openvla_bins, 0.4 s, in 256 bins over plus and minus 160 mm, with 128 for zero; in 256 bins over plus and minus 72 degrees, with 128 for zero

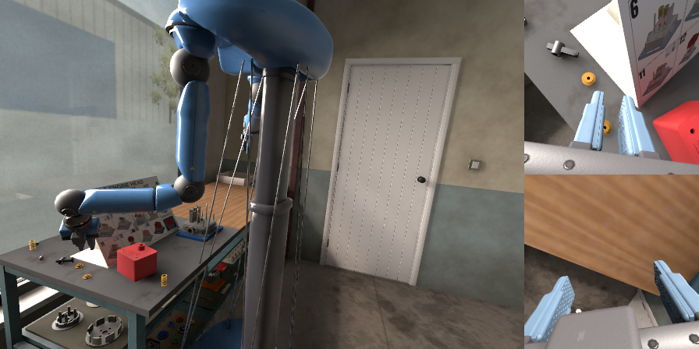R -114 -176 1806, -10 96 26, -34 -28 90, 94. L -594 240 837, -26 72 64, 93 0 38, 20. Base. Camera 527, 8 -98 -17

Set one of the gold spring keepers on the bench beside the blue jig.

128 129 128 128 128 128 255 90 156 152 144 118 134 54 128 128 128
